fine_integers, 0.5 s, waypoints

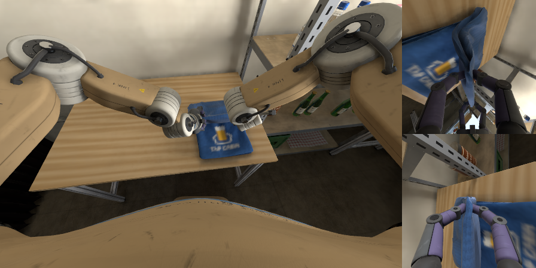R 497 -225 181, 65 -37 -66, -73 -9 -68, 2, tips 0 -11 144, 0 7 144. L 464 -13 182, 66 -33 -67, 73 10 67, 2, tips 0 11 144, 0 -8 144. Base. Head 0 57. Camera 88 0 646, 54 0 -84, 0 -100 0
49662,-22513,18110,-18224,19369,-11558,166,0,-1102,14381,0,724,14376,46422,-1302,18238,16814,16205,3482,223,0,1084,14385,0,-800,14386,0,0,0,3,10004

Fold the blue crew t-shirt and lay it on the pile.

49128,-22476,17458,-18237,19386,-11544,0,0,857,13361,0,-2182,12566,45852,-1331,17681,16820,16205,3469,0,0,-951,13284,0,2108,12652,-26,-28,-7,6,10003
